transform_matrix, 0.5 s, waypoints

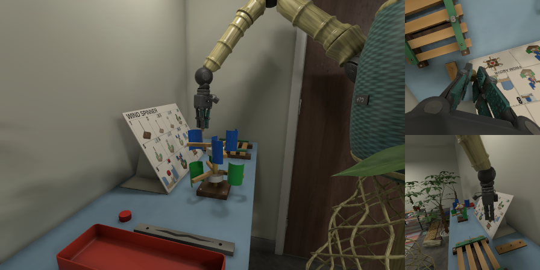R 721 -310 163, 3 0 -100, 64 77 2, 13. Base. Camera 565 651 344, 16 -96 -23, -99 -16 0
matrix: -0.770 0.638 0.030 0.721 0.638 0.770 -0.002 -0.310 -0.024 0.018 -1.000 0.163; gripper: 0.013
base: 0.000 0.000 0.000

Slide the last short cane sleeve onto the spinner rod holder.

matrix: -0.999 -0.034 0.025 0.684 -0.034 0.999 0.007 -0.179 -0.025 0.006 -1.000 0.217; gripper: 0.000
